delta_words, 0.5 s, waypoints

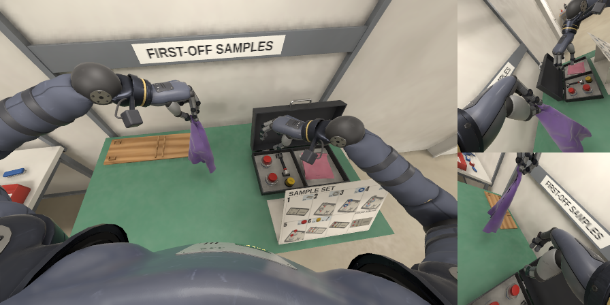R 145 437 327, -19 97 18, -70 -26 66, 39, tips 15 20 124, 24 74 125, 6 74 125, -10 40 66, -21 39 60. L -103 330 340, 26 95 17, -80 31 -52, 0, tips 15 -36 125, 26 -46 124, 6 -48 125, -10 -43 56, -22 -42 51. Base. Head 6 57. Camera 1639, 0 84 54, 100 0 0

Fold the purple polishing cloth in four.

R right 0t500500500i500500500m500500500r500500500l500500500 L right 0t504468486i494511495m499513492r500500500l500500500 B500500500 E501500
